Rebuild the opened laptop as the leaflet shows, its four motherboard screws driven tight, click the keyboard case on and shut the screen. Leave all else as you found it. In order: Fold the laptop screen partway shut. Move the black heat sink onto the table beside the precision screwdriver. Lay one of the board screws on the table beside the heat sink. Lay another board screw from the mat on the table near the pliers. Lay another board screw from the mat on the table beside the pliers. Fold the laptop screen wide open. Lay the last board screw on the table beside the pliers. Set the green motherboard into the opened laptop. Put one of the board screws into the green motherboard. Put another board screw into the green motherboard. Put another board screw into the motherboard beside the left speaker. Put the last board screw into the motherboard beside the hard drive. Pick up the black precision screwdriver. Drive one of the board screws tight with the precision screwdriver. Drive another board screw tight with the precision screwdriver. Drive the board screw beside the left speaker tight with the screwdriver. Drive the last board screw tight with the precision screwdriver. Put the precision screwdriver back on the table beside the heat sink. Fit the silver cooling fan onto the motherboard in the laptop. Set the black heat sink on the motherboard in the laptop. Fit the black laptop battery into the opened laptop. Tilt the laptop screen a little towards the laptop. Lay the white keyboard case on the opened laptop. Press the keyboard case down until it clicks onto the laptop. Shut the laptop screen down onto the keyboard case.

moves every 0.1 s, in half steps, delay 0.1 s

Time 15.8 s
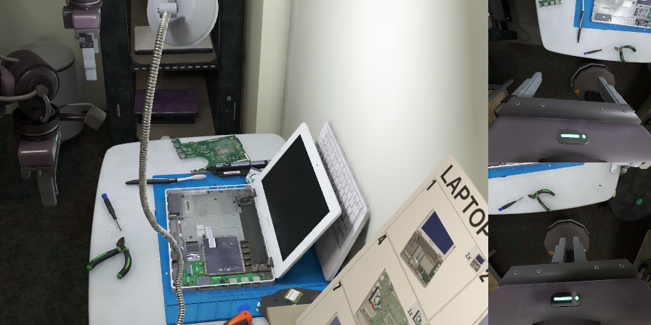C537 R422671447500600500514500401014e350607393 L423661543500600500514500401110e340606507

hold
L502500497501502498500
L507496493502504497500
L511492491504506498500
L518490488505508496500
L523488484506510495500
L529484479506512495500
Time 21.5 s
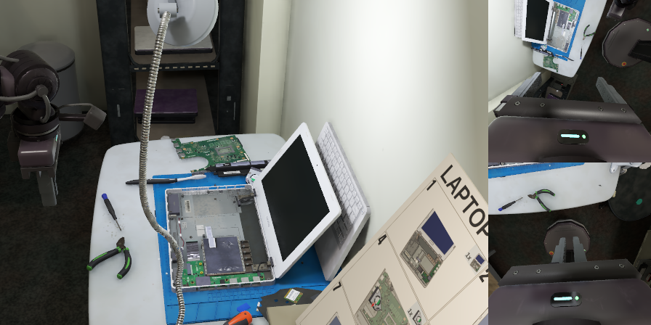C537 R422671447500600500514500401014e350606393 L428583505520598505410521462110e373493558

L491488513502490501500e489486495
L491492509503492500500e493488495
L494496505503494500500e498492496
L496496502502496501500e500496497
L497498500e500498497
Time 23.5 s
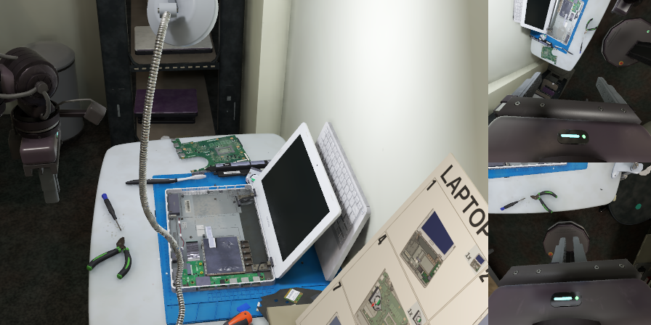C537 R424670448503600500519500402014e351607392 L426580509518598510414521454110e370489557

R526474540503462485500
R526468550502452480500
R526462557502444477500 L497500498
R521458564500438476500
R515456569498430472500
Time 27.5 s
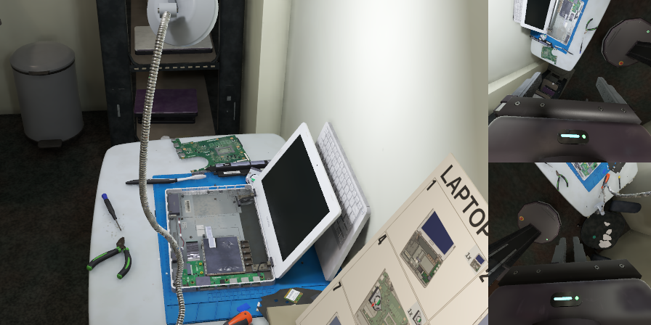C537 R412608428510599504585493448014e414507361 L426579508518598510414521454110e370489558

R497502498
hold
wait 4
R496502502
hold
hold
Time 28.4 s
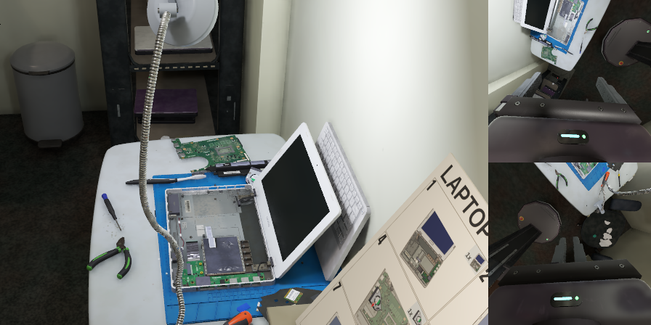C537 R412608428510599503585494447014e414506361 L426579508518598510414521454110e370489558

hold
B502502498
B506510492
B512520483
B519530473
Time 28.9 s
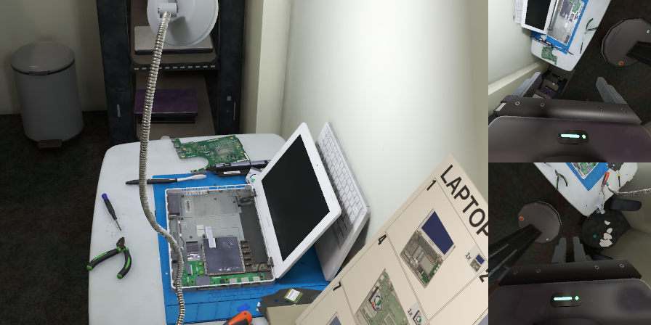C537 R413608428510599504584494446014e414506363 L428579508519598510413521455110e375489561

B526538466
B530545461
B533549457
B535551454
B535551454
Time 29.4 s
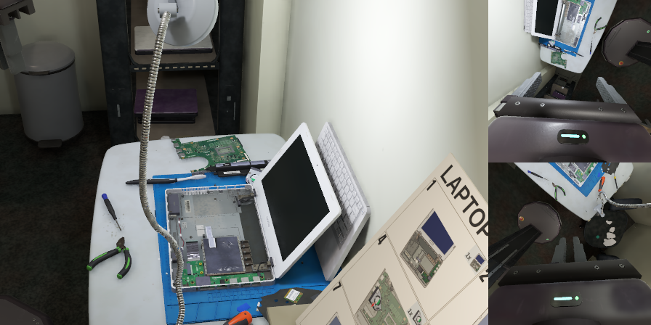C537 R422608441510599502576494435014e414506374 L447580519519598507408520467110e399489575

B533549456
B531545459
B528540463
B522534470
B516525478
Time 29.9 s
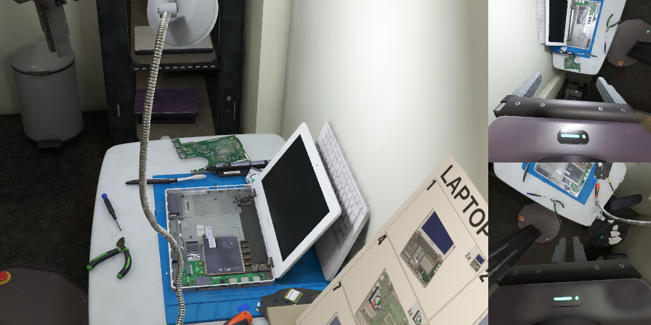C537 R435608454510599500564493424014e416506389 L472580526520598504404521482110e434489589

B509515487
B504506494
hold
hold
hold
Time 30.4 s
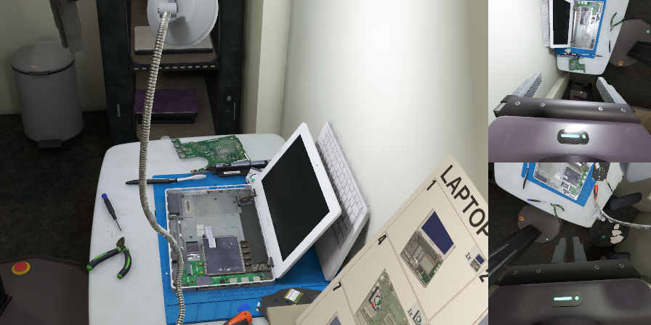C537 R437608455511599500561494421014e417506393 L478579526521598503403521487110e445489592

hold
hold
R497500503
hold
hold
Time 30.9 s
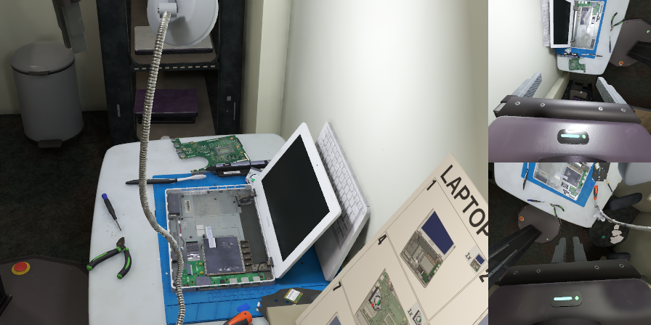C537 R438608456510599500561494421014e417506393 L479579527520598503403521487110e444490593

hold
hold
R499506504 L499506504
R499512504e495510497 L499512504e499508498
R499518504e493516496 L499520504e499516498
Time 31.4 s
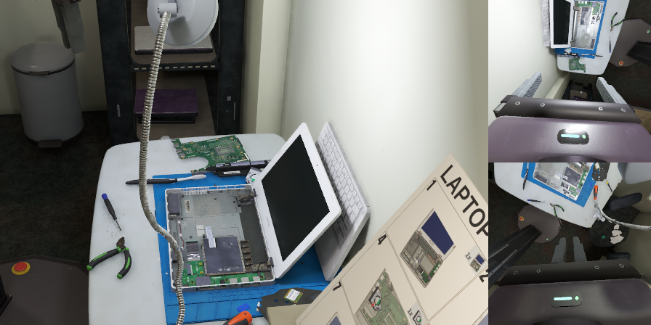C537 R438609456510599500561494421014e417506393 L479580527520598503403521487110e445490593

R499524502e493522496 L499526502e499522496
R499530502e493528494 L499530502e501526496
R499538502e495536495 L499536502e501532496
R499544502e497538497 L499544502e501536496
R499548502e497542497 L499550504e501540496
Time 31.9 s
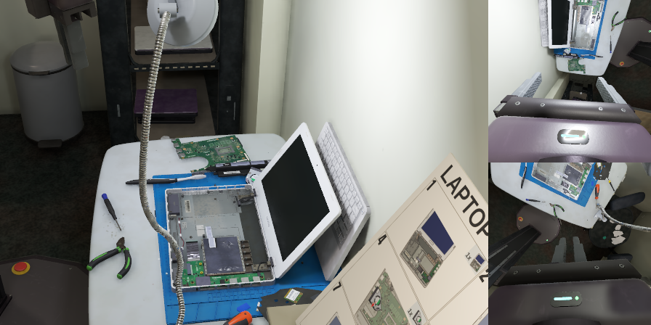C537 R438616456510599500561494421014e417514393 L479587527520598503403521487110e445497592

R499550504e497546497 L501552504e503542497
R499548504e497544497 L499548502e501540496
R499544502e495540497 L499544502e501538496
R499540502e495538495 L499542504e501536498
R499538502e495536497 L499538504e499534498
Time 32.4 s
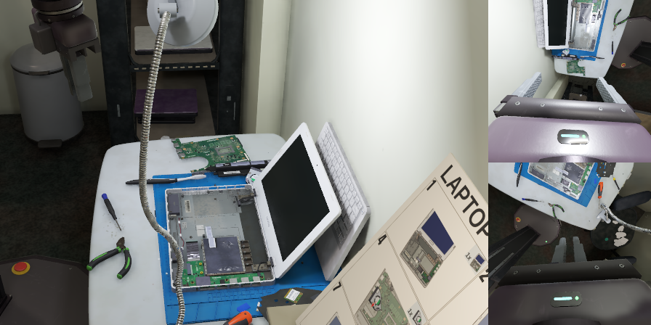C537 R438629456510599500561494421014e418526393 L479600527521598503403521487110e445509592

R499540502e495536497 L497538503e499536498
R499538504e493536496 L499538502e499536496
R499540504e493538496 L499542502e499536496
R499542502e495540497 L499544502e501538496
R499542502e495540495 L499542502e501538498
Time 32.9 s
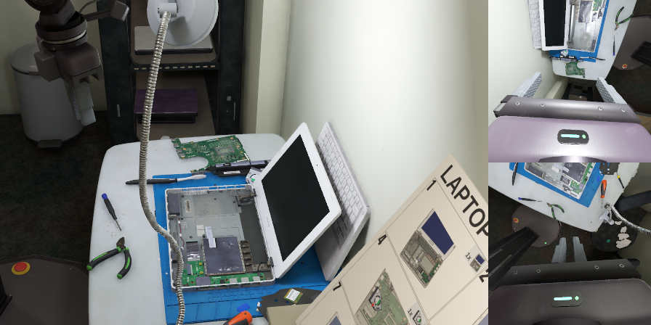C537 R438641456510599500561494421014e418539393 L479612527520598503403521487110e445523592

R499542502e495540497 L499542502e501538498
R499542502e495538497 L499542504e499536498
R499540502e495538497 L499542504e499536498
R499538502e495536497 L499540502e499536498
R499542504e495540497 L499542502e501538496
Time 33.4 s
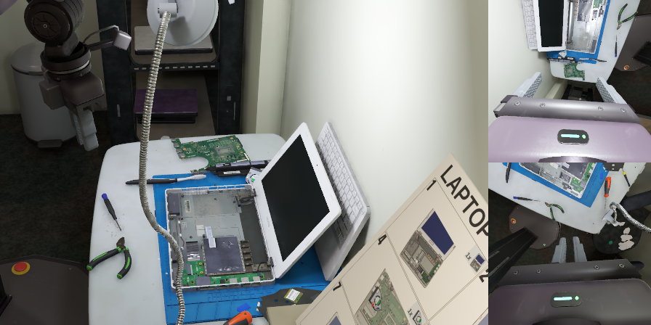C537 R438651456510599500561494421014e418549393 L479622527521598503403521487110e445532592

R499544504e495540497 L499542502e499538496
R499544502e495540497 L499544502e499538498
R499542502e493540496 L499544504e499538498
R499544502e495540495 L499544504e501540498
R499542502e495538497 L499542502e501538498
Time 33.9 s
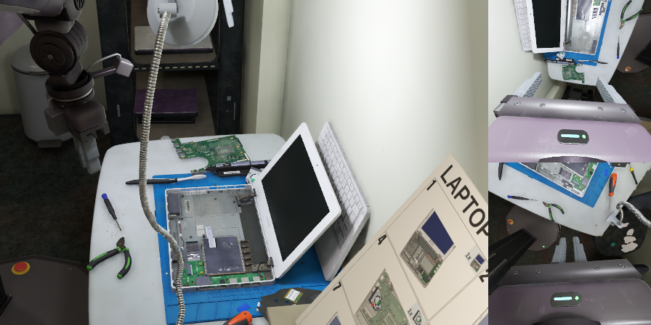C537 R438664456510599500561494421014e418562393 L479635527520598503403521487110e445546592

R499542502e495540497 L499542502e501538496
R499540502e495538497 L499542502e499536498
R499542502e495538497 L499542502e499536498
R498542501e495540497 L499542502e499538498
R498542501e495540497 L499542502e499538498
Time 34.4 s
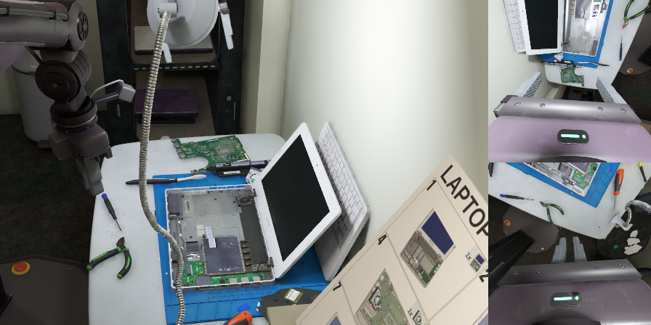C537 R438674456510599500561494421014e418571393 L479645527521598503403521487110e445554592

R499544502e497540497 L499544502e501540498
R501542502e497540497 L499544502e501538498
R499542502e497540497 L499544504e499538498
R499542502e495538497 L499542504e499536498
R499540502e495538497 L499540502e499536498
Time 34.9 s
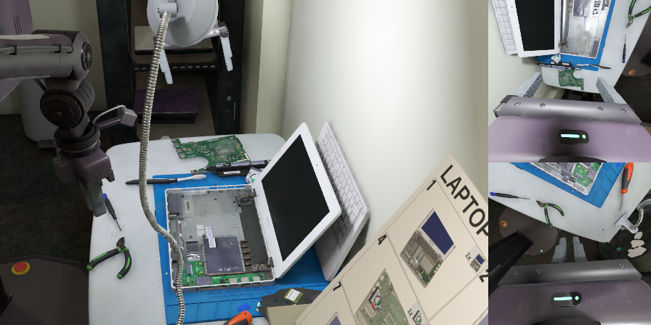C537 R438687456510599500561494421014e418585393 L479658527521598503403521487110e445568592

R499540502e495538497 L499540502e499536498
R499540502e495538497 L499540502e499538498
R499540502e495538497 L498542501e499538498
R499538502e493536496 L499538502e499536498
R499532502e491534496 L499532502e496534499
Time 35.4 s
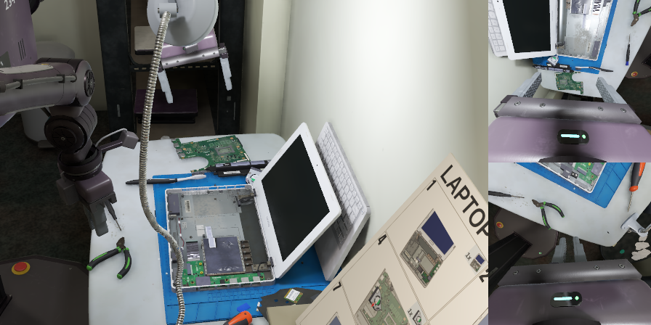C537 R438697456510599500561494421014e418594393 L479668527520598503403521487110e445577592

R499526502e491526496 L499526502e496526499
R499518502e495516497 L499520502e499516498
R499512502e497508497 L499512502e499506498
hold
hold
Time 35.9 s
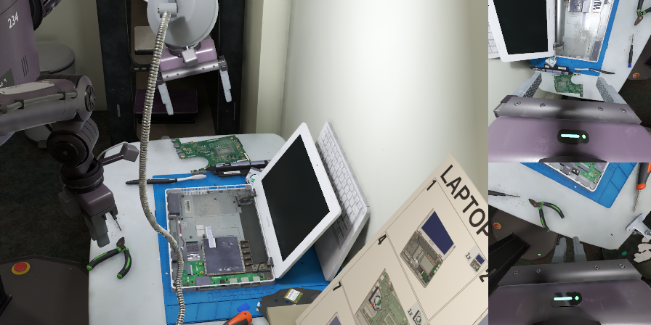C537 R438703456510599500561494421014e417601393 L479674527521598503403521487110e444584592

hold
R506504500
R516504496
R527502493
R536502489
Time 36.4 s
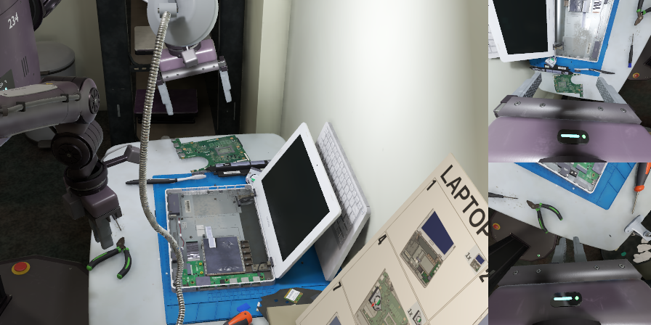C537 R440703455510599500561494421014e417601393 L479674527521598503403521487110e444584592

R541504486
R541504486
R531502492
R519502497
R509502498
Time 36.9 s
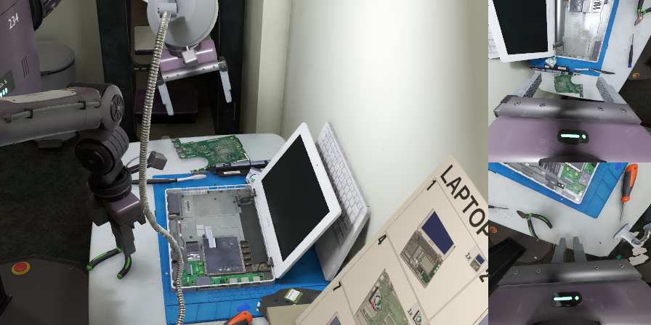C537 R451703452510599500561494421014e417602392 L479674527520598503403521487110e444584592

R502502501
hold
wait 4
R501502504
hold
hold
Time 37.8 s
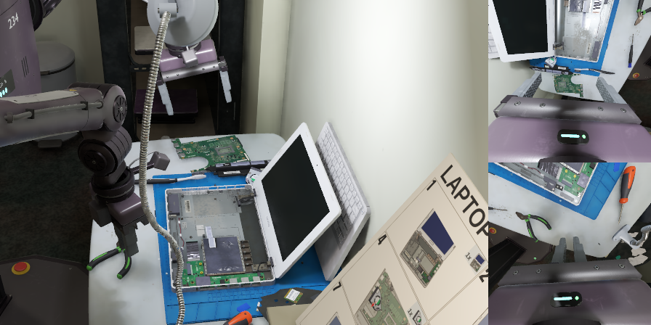C537 R451703452510599500561494421014e417602393 L479674527520598503403521487110e444584592

hold
E493496
E473483
E442464
E409443
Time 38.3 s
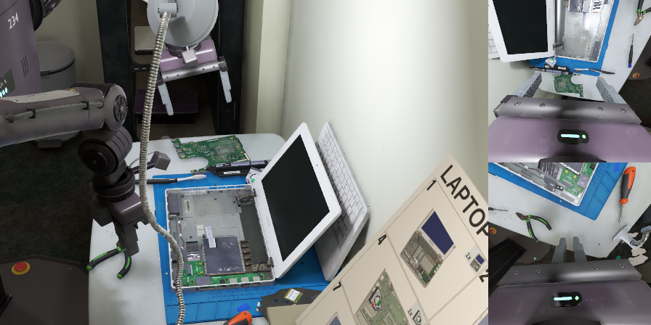C537 R451703452510599500561494421014e417602393 L479674527520598503403521487110e444584592

E381425
E362413
E354408
E358410
E373420
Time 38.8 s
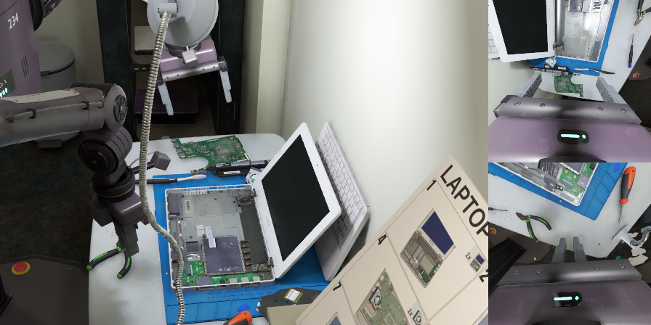C537 R451703452510599500561494421014e417602393 L479674527520598503403521487110e444584592

E398436
E431457
hold
hold
hold
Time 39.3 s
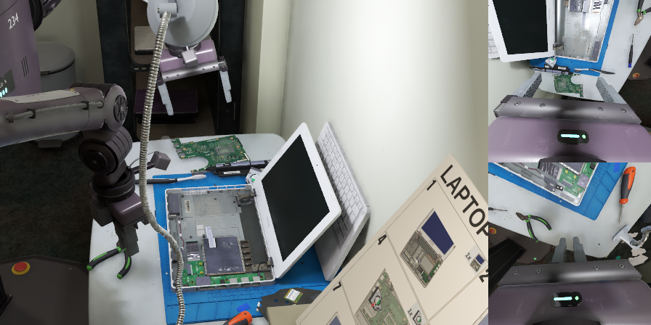C537 R451703452510599500561494421014e417602393 L479674527520598503403521487110e444584592

hold
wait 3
E508506
E530523
E561547
E594573
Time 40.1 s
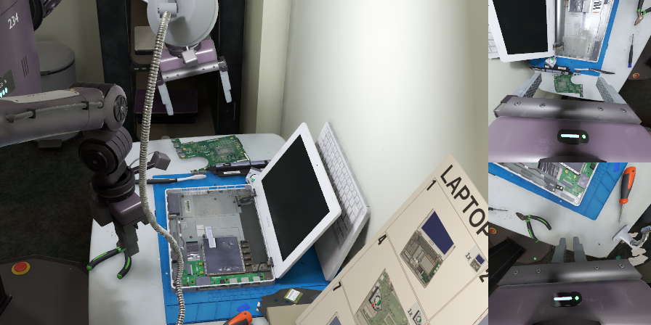C537 R451703452510599500561494421014e417602393 L479674527520598503403521487110e444584592

E619592
E632602
E631602
E616590
E589569
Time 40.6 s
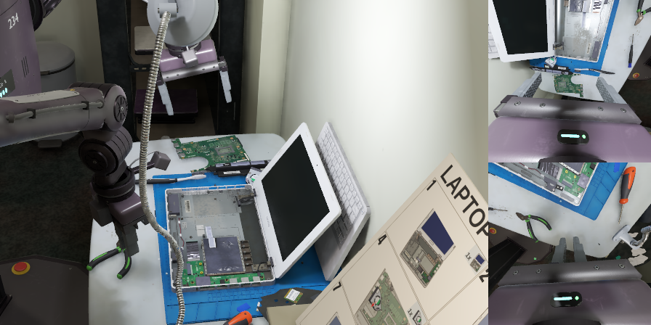C537 R451703452510599500561494421014e417602393 L479674527520598503403521487110e444584592

E554541
hold
hold
hold
hold
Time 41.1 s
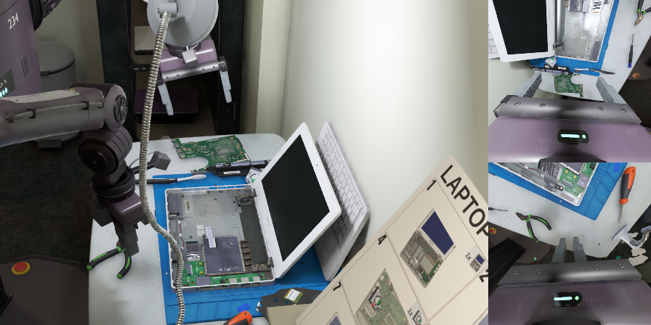C537 R451703452510599500561494421014e417602393 L479674527520598503403521487110e444584592

hold
hold
R506508506500502498486 L512502500500500498460
R514518512 L528502499500500496460
R528534521500504496500e528508523 L552504495500500494460
R539548529500506492500 L572504491500500490500
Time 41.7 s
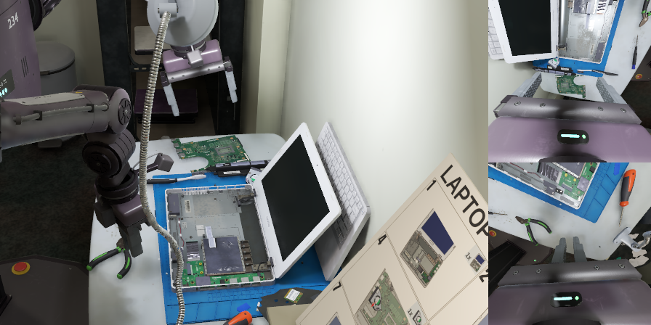C537 R454706453512599500560493420014e419603394 L483674526522597503403523487110e445584591

R549558535500508490500 L590504488502500488460
R551564537500508490500 L602502484502500486460e523498454
R543562531500506490500 L604504484500500484460e521500454
R532558525500504492500 L604502486500500484460e525508456
R518550516 L604500486500502484460e531524461
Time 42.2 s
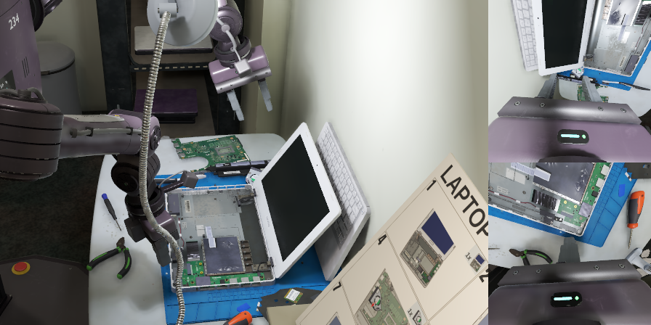C537 R467724463520598499553488416000e433614406 L513675522535594505407535487035e453586579

R506542508500502498500 L602504486500502484465e531528459
R500532502 L598512488500500486500e529528457
R500522502 L588522490500500488500e531538461
R498516502 L572540495500500490500e529544469
L556556499500500494500e525544472
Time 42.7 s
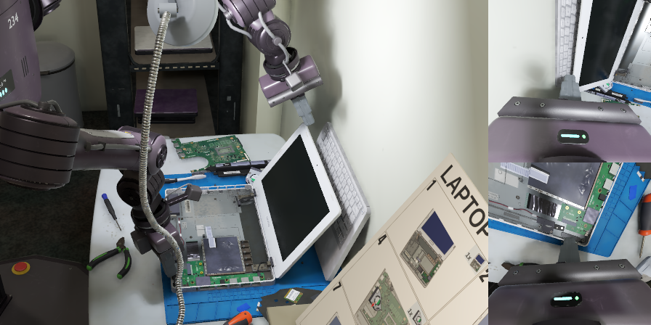C537 R468730463521598499552488416000e435618408 L537678519545589506411545488000e460593570

R498518502 L534558501
L518550502
L508534502e508526500
L502520502e506520504
Le502508504
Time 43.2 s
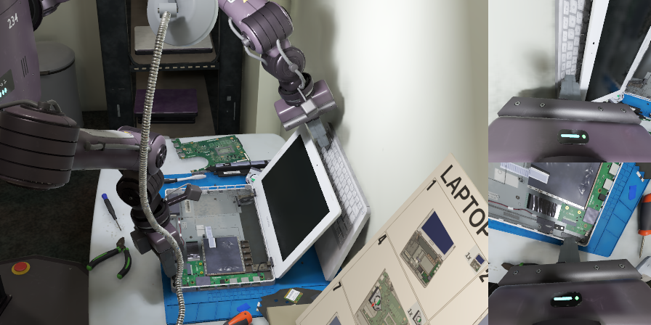C537 R468730463521598499552487416000e435618408 L544690519546589506412546488000e465604566

L500504502
hold
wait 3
L502502502
L504504504
L504504504
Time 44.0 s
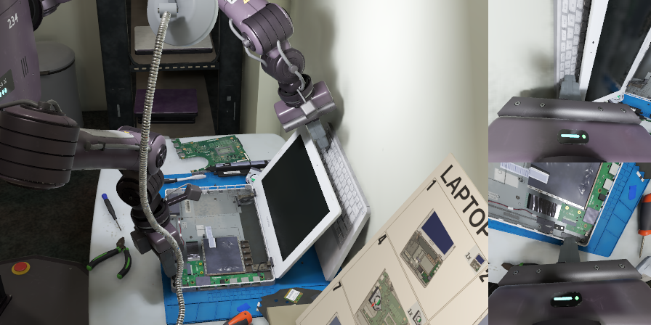C537 R468730463521598499552487416000e435619408 L544691519546588506412547488000e465605567

hold
hold
L494500500
L488498500e500502508
L476494500e498504520
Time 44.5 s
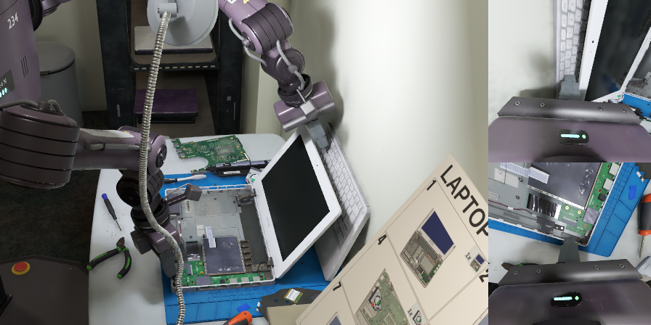C537 R468730463521598499552487416000e435618408 L543690519546588506412547489000e465605567

L464488499
L452482495
R500516502 L438482491
L428486491500502506500
L428488491500502508500
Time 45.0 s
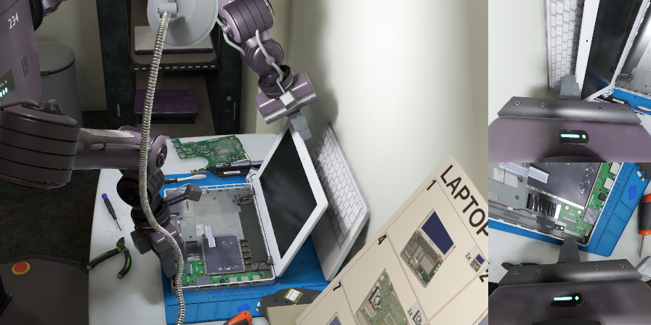C537 R468730463521598498552487416000e435618408 L532685518547588506413548488000e463603574

L428494491500500508500e488474508
L428498491498500508500e488474506
L428504491500502510500
L428512491500502510500
L428518491500500510500
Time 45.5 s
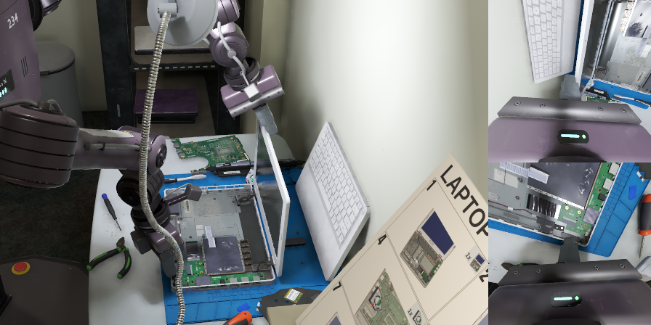C537 R468730463521598498552487416000e435619408 L513681516543590506411544488000e460598578

L428524491498500510500e498494500
L430532491498502510500e496490496
L432538493500502510500e500496492
L432542495500500510500e504504490
L434546495500500510500
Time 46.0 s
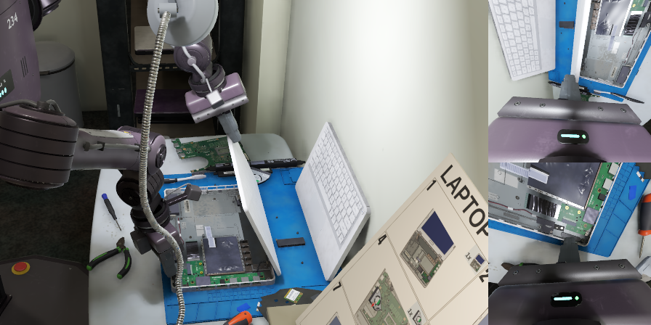C537 R468730463522598499552487416000e435619408 L494686513538592505408538488000e460597577

L442548495500500510500
L452544497500500510500
L464538499500500510500
L478528500
L488520502
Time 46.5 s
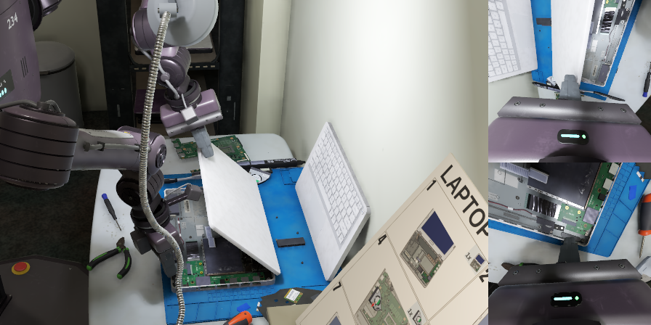C537 R468730463522598499552487416000e435619408 L484694511532594504406533487000e461599576

hold
hold
hold
R500512502 L502504504
R498504502500500502514 L506496504500500502514
R496492498 L514488504498496502500e490476500
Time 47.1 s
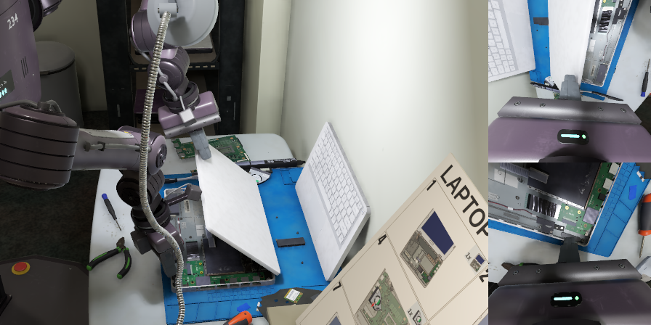C537 R468730463521598499552488416000e435619408 L483694511532595504406532488000e462600576

R490476494500498502500 L520482502496492502500e486464496
R480460486502496504500 L526482503496486502500e492476496
R470454475500494508500 L534486503494480502500
R459454461500490512500 L540496501492474504500
R449454451500488514500e447460451 L542504501490470504500
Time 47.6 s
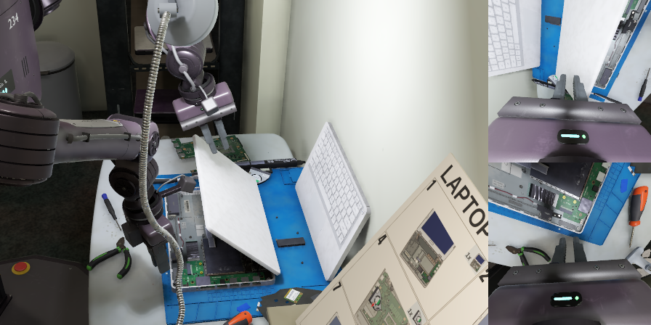C537 R463720459516599500556491418014e430613403 L491690512529596504408529474014e460595576

R441458445500488514500e441462453 L542508499490468504500
R441460447498488516500 L544510501490466504500
R449468453498488514500 L544510501490466502500
R459476463500490512500 L544510499488466502500
R470484475500494508500 L544510499488466504500
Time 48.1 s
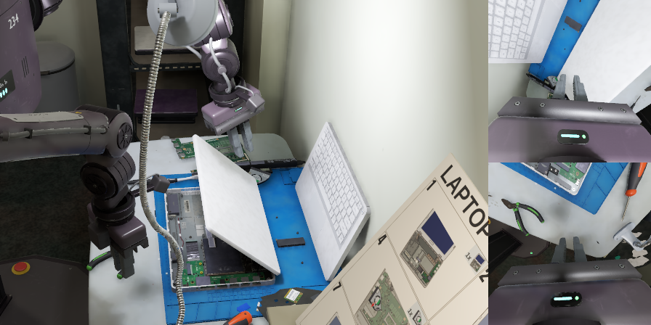C537 R448709444503600500566498425014e415604390 L503691511524597503420522443014e462600575

R482490486498498504500 L544510499488466504500
R492496494 L544510499490466504500e508510480
R498500500500500502500 L544510499490466504500e506506478
L544510499488466504500
L544510499488466504500
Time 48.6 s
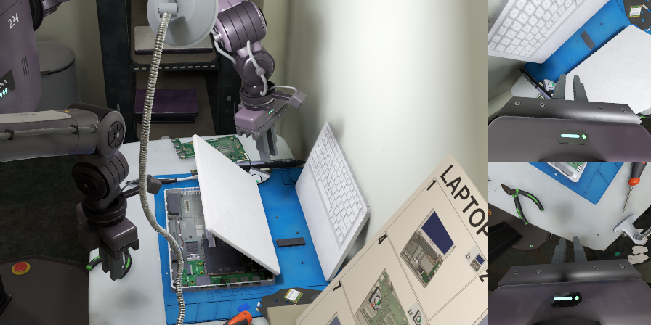C537 R445707441500600500567500426014e410603387 L516694511520598500443512419014e464604571

L544510501490466504500
L540508499490468502500
L534508499492474502500
L528506501494480502500
L520504500494486500500
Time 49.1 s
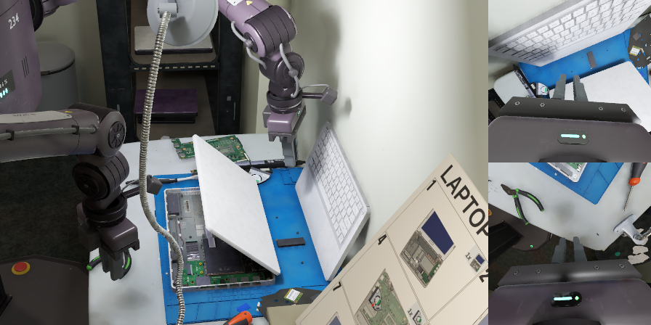C537 R445707441500600500567500426014e410603387 L528696510517599497469502405014e467610566

L510504502496490500500
L504502502
hold
hold
hold
hold
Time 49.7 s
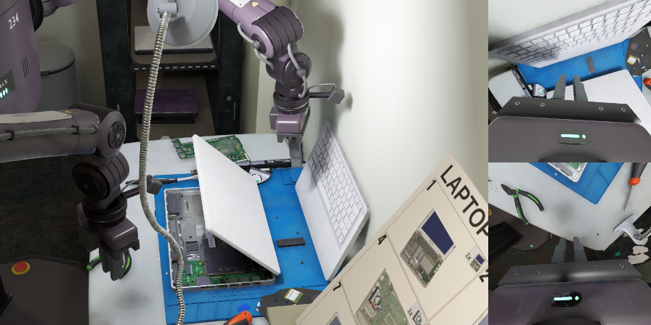C537 R445707441500600500567500426014e411603387 L530696510517598496475500403014e467611564

hold
L498500504
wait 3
L496508496500496502514
L496518490500494502500
L494530482500488504500
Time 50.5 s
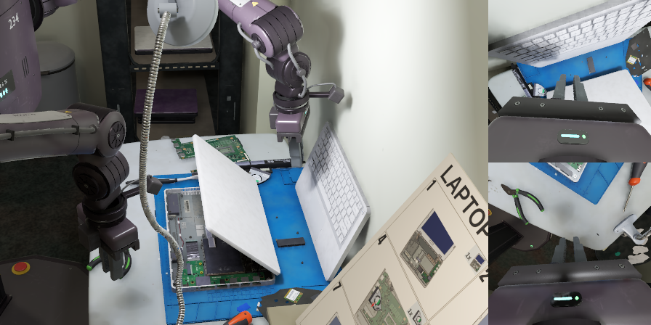C537 R445707441500600500567500426014e411603387 L530696510516599496476500403014e467611564

L492542476500482508500
L489556464500478510500
L487564456500474510500
L487568452500472512500
L487568454502472512500
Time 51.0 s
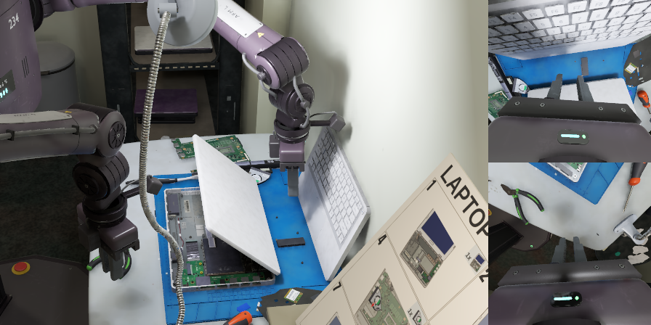C537 R445707441500600500567500426014e411603387 L528709501509600498494499400028e469621551

L489560462502476510500
L491546470500480506500
L494530480500486504500e473528439
L496518490500492502500e479520454
L498506496
